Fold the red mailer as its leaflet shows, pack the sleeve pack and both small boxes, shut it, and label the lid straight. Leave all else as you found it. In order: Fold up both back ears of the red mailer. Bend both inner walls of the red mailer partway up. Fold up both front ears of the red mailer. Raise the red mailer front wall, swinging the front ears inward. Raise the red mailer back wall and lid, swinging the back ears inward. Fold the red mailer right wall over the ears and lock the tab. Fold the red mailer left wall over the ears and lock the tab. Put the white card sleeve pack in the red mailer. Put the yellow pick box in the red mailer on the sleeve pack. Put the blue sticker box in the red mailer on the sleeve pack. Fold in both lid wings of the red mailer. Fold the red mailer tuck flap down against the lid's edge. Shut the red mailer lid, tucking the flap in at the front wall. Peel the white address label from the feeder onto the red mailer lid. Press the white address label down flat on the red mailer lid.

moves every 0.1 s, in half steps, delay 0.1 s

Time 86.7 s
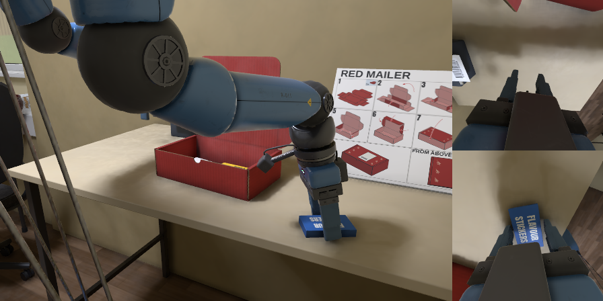C518 R545582383521598500502500400066e478504327 L442555500500600500444500417040e408493428

R500500500500500500497
hold
R500498500500500500497
hold
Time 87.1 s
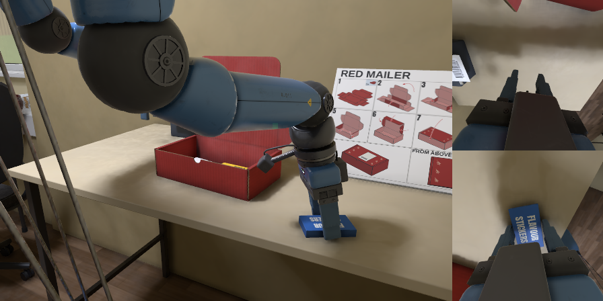C518 R545582383521598500502500400060e478504327 L442555500500600500444500417040e408493428

R498500500500500500497
hold
R500500498500500500497
R500500498
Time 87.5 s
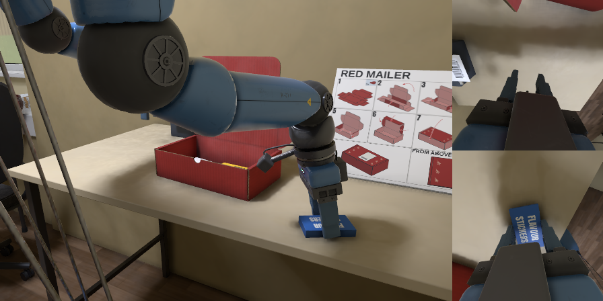C518 R545582383521598500502500400055e478504327 L442555500500600500444500417040e408493428

hold
hold
R498464502
R494430508
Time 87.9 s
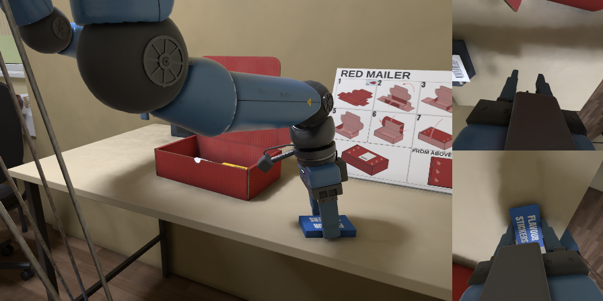C518 R545581383521598500502500400054e478504327 L442555500500600500444500417040e408493428

R479424527500492500500
R461434545500482500500
R450444561500476500500
R442454571498474502500
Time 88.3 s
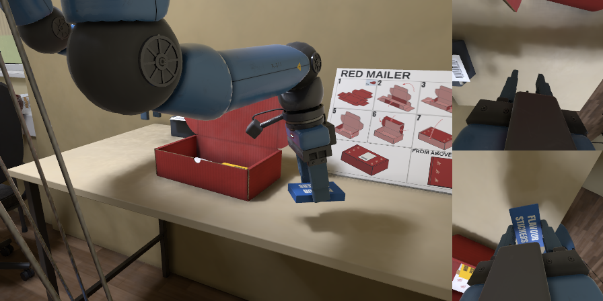C518 R539565390522598502510500401054e477504326 L442554500500600500444500417040e408493428

R438460576498472502500
R438462576500472500500
R438464576502472500500
R436470576500472502500
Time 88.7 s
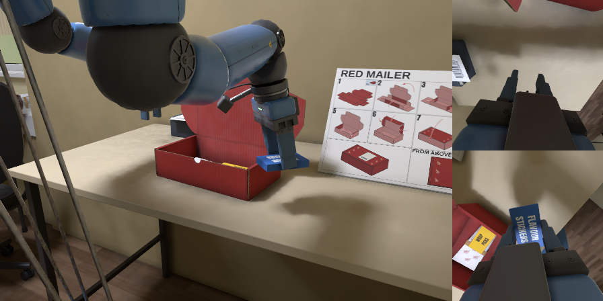C518 R526556406521598506531499405054e479504330 L442555500500600500444500417040e408493428

R434478578500470502500
R434484580500470500500
R434490580500472500500
R432498580500470502500
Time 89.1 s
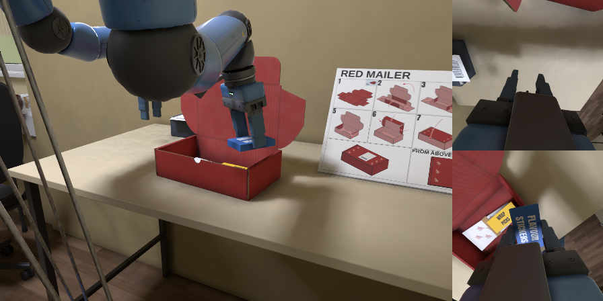C518 R511552423519598510551499414054e481504339 L442554500500600500444500417040e408493428

R432506580502470502500
R432512578502470502500
R434518578500472500500
R436520578500472500500
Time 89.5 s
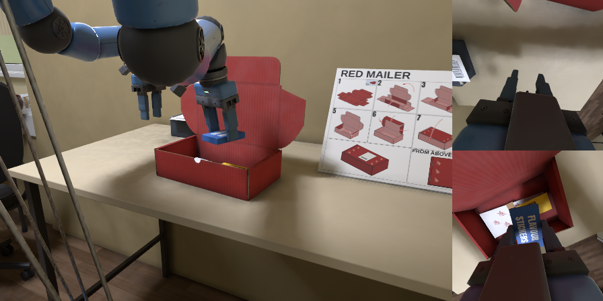C518 R496554441516598514569499428054e480501351 L442555500500600500444500417040e408493428

R434520578502470502500
R438518572502472502500
R463510543500484500500
R488502514
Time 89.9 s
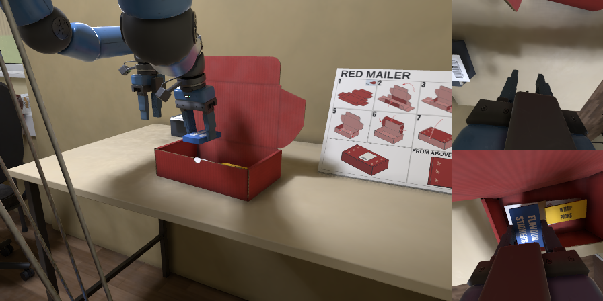C518 R483558457512598516582499443054e477496366 L442555500500600500444500417040e408493428

hold
R502498498502500502500
hold
hold
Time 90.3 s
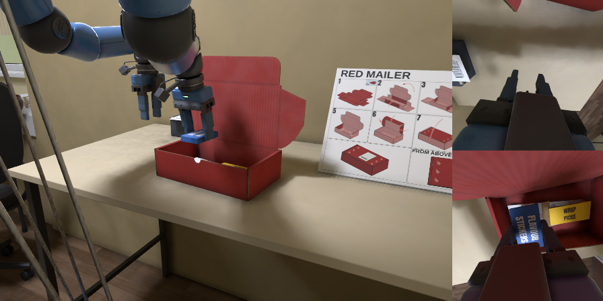C518 R482558457512598517583500444054e477495368 L442554500500600500444500417040e407493428

R500534500
R500566498
R502570498
R502558500
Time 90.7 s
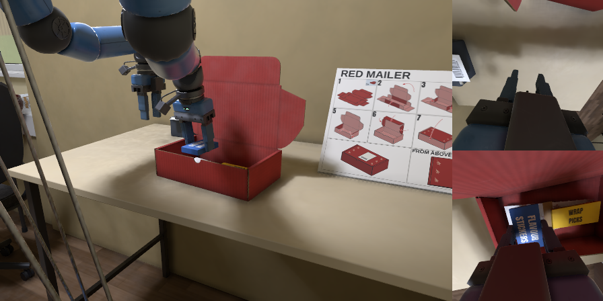C518 R482568457512598517583500444054e477494368 L441555500500600500444500417040e407493428

R502546498
R500532498500500500516
R500516498
hold
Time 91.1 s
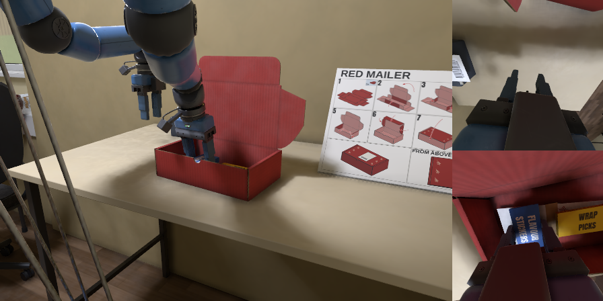C518 R483576457512598517583500444054e477493372 L442555500500600500444500417040e407493428

R500500500
hold
hold
hold
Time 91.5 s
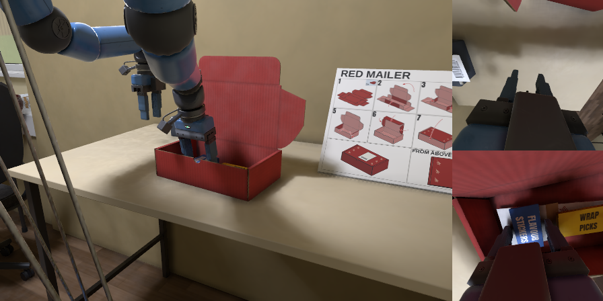C518 R483577457512598517583500444070e477493372 L442555500500600500444500417040e407493428

hold
R500462500 L524476493
R502424498500498500497 L548454489
R512412490500492498500 L556446487
R525420477498484498500 L556446485
